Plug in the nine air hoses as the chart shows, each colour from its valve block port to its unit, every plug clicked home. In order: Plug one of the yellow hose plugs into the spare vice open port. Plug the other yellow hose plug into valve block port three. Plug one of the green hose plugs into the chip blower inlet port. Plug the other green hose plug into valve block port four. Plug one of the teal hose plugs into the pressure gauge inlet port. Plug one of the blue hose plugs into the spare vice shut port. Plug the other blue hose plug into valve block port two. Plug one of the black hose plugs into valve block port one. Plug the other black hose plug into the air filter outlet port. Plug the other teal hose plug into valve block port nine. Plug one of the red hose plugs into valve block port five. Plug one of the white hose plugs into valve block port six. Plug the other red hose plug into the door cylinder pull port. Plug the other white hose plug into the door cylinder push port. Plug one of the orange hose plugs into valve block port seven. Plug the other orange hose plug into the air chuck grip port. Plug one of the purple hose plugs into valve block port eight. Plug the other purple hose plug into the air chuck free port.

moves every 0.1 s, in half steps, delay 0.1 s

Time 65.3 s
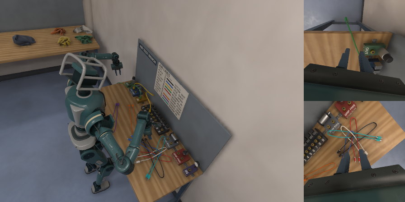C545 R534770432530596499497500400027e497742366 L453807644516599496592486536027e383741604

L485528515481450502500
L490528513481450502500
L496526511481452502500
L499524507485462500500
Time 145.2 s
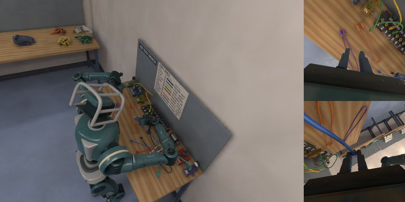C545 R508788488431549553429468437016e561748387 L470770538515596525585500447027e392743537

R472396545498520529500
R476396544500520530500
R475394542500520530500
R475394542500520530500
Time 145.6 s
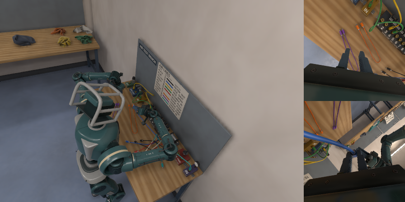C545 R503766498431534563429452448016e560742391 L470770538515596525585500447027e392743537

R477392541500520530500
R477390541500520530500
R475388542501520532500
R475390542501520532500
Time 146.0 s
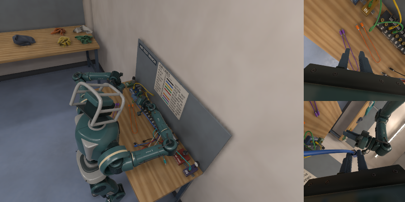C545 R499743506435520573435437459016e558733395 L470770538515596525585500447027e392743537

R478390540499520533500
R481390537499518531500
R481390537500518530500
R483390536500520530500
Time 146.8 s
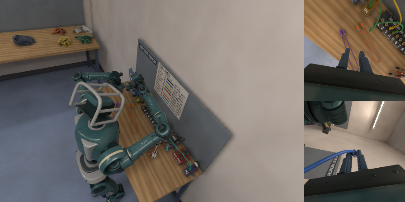C545 R491696521453494588463411474016e545709404 L470770538515596525585500447027e392743537

R488396532500516529500
R490398531501514526500
R491422524500512520500
R496448515501508513500
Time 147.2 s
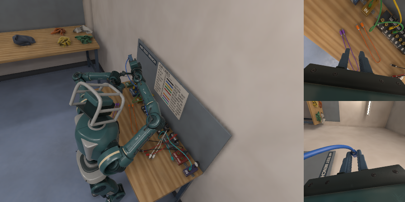C545 R488673528466485593479405477016e531694408 L470770538515596525585500447027e392743537

R501474506
R503492501501500502500
hold
R500500500
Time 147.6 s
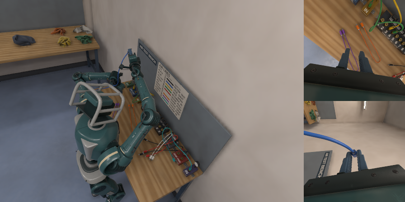C545 R487666530470483594484404477016e525690409 L470770538515596525585500447027e392743537

hold
hold
hold
hold
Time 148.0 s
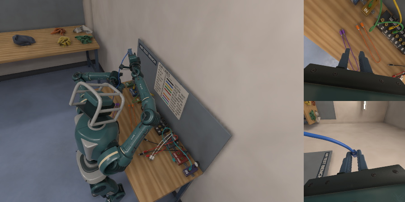C545 R487666530470483594484404477016e525691409 L470770538515596525585500447027e392743537

hold
hold
hold
hold
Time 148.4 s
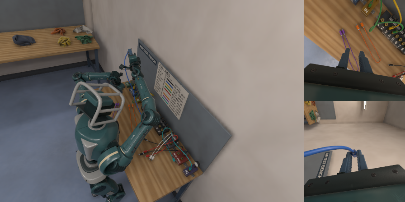C545 R487666530470483594484404477016e525691409 L470770538515596525585500447027e392743537

hold
hold
hold
hold
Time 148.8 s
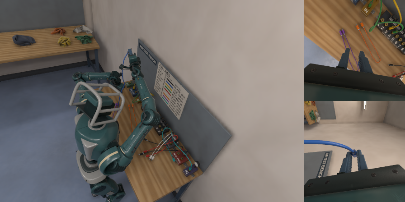C545 R487666530470483594484404477016e525691409 L470770538515596525585500447027e392743537

hold
hold
hold
hold
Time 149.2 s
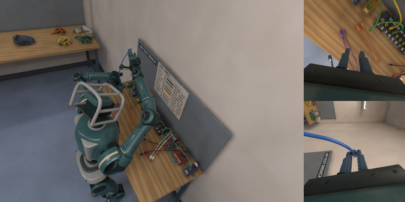C545 R487666530470483594484404477016e525691409 L470770538516596525585500447027e392743537

hold
hold
hold
hold
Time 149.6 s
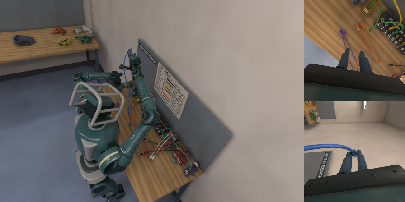C545 R487666530470483594484404477016e525691409 L470770538515596525585500447027e392743537

hold
hold
hold
hold
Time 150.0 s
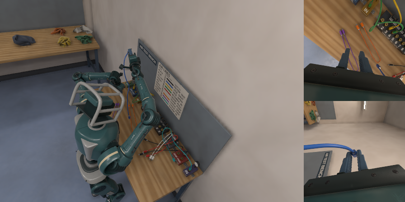C545 R487666530470483594484404477016e525691409 L470770538515596525585500447027e392743537

hold
hold
hold
hold
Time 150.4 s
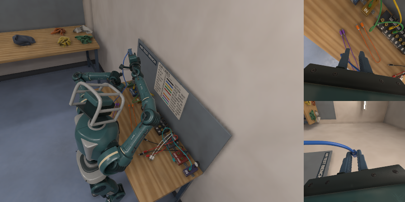C545 R487666530470483594484404477016e525691409 L470770538516596525585500447027e392743537

hold
hold
hold
hold
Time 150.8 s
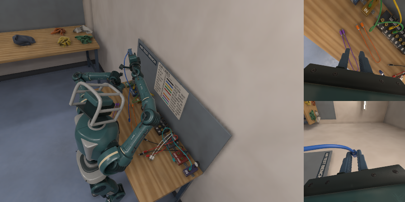C545 R487666530470483594484404477016e525691409 L470770538515596525585500447027e392743537

hold
hold
hold
hold
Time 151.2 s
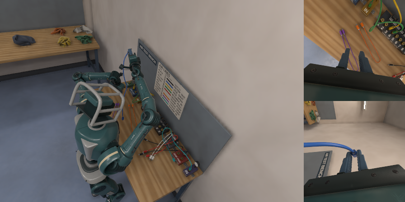C545 R487666530470483594484404477016e525691409 L470770538515596525585500447027e392743537

hold
hold
hold
hold
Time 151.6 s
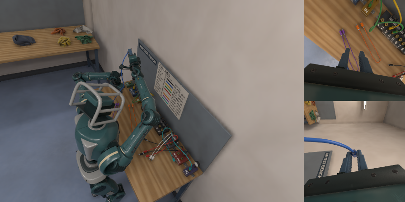C545 R487666530470483594484404477016e525691409 L470770538515596525585500447027e392743537

hold
hold
hold
hold
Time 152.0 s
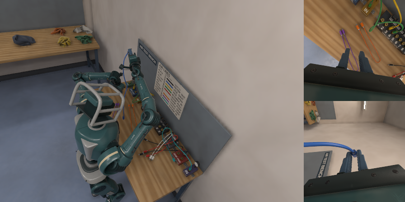C545 R487666530470483594484404477016e525691409 L470770538515596525585500447027e392743537

hold
hold
hold
hold
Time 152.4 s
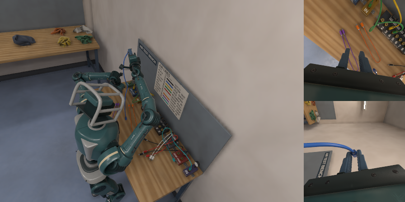C545 R487666530470483594484404477016e525691409 L470770538515596525585500447027e392743537

hold
hold
hold
hold
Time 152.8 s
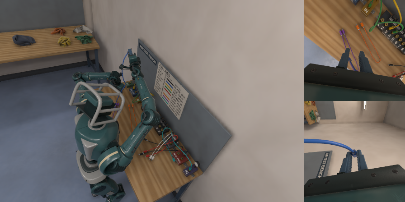C545 R487666530470483594484404477016e525691409 L470770538515596525585500447027e392743537

hold
hold
hold
hold
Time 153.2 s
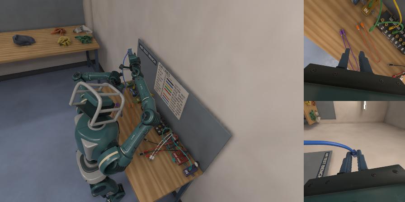C545 R487666530470483594484404477016e525691409 L470770538515596525585500447027e392743537

hold
hold
hold
hold
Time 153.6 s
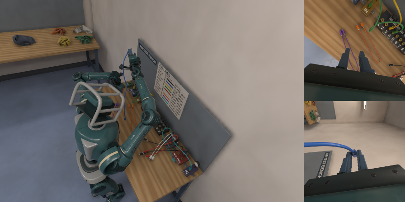C545 R487666530470483594484404477016e525691409 L470770538515596525585500447027e392743537

hold
hold
hold
hold
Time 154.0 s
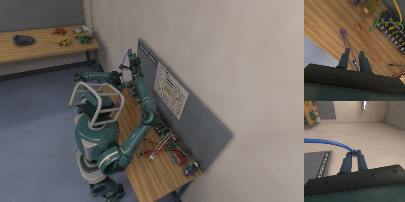C545 R487666530470483594484404477016e525691409 L470770538515596525585500447027e392743537

hold
hold
hold
hold
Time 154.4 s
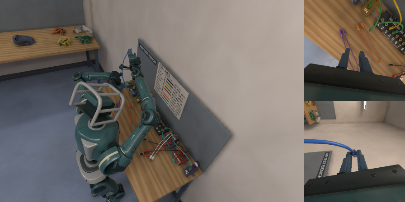C545 R487666530470483594484404477016e525691409 L470770538515596525585500447027e392743537

hold
hold
hold
hold
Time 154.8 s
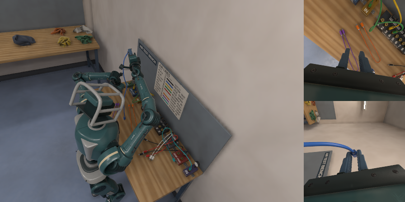C545 R487666530470483594484404477016e525691409 L470770538515596525585500447027e392743537

hold
hold
hold
hold
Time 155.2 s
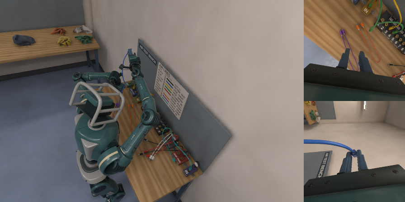C545 R487666530470483594484404477016e525691409 L470770538515596525585500447027e392743537

hold
hold
hold
hold
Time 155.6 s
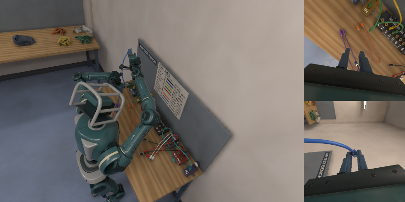C545 R487666530470483594484404477016e525691409 L470770538515596525585500447027e392743537

hold
hold
hold
hold
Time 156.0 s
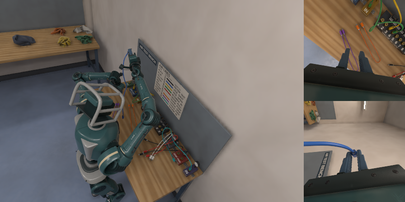C545 R487666530470483594484404477016e525691409 L470770538515596525585500447027e392743537

hold
B500501500
B500503500
B500506500
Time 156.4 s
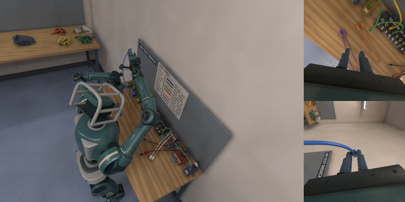C545 R487666530470483594484404477016e525691409 L470770538515596525585500447027e392743537

B500509500
B500513500
B500516500
B500518501
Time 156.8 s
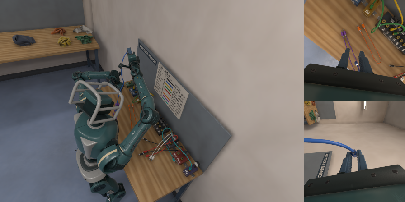C545 R485666533470483594484404477016e523691412 L468770541515596525585500447027e390743540

B500520501
B500523500
B500526500
B501529500
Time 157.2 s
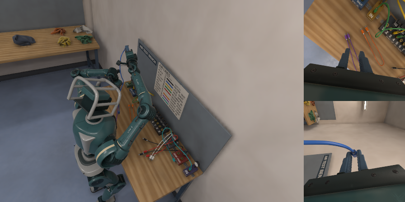C545 R481666541470483594484404477016e519691420 L463770548515596525585500447027e385743547

B501530501
B500532501
B500534501
B500536500
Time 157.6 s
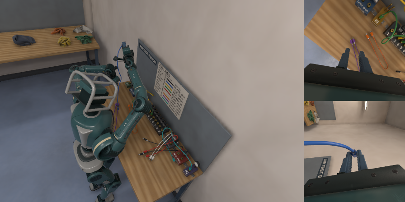C545 R474666552469483594485404477016e512691431 L457770560515596525585500448027e378743559

B500537500
B500537500
B500538501
B500539501
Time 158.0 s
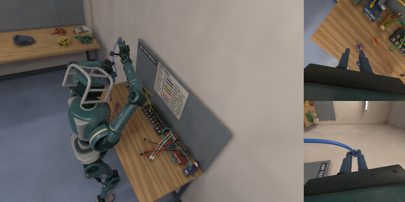C545 R466666566469483594484404477016e504691445 L449770574515596525585500448027e370743572

B501540501
B501540501
B500539501
B500539500
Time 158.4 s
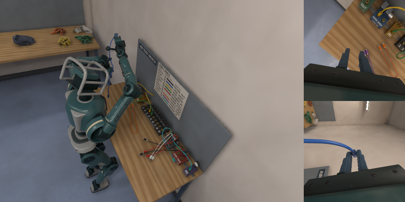C545 R457666581469483594485404477016e496691460 L440770589515596525585500448027e361743587

B500538500
B500538500
B500536501
B501535501
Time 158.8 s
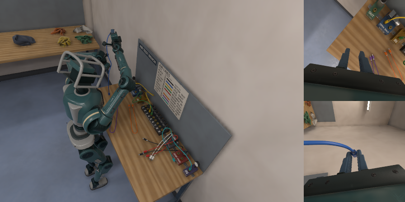C545 R448666596469483594485404477016e487691474 L431770603515596525585500448027e353743601

B501534501
B500532500
B500530500
B500528500
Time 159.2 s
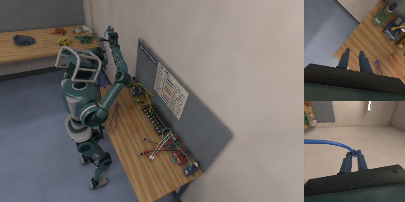C545 R441666609469483593485404477016e480691487 L423770616515596525585500448027e345743614

B500525501
B500523501
B500520500
B500518500
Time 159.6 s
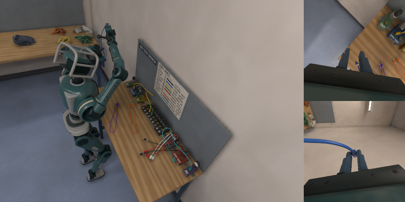C545 R435666618469483593485404477016e474691497 L417770626515596525586500448027e339743624

B500515500
B500512500
B500509500
B500506500
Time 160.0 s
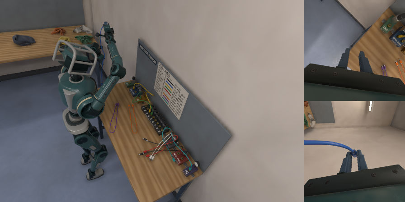C545 R431666624469483593485404477016e471691503 L414770632515596525586500448027e335743629

hold
hold
hold
hold
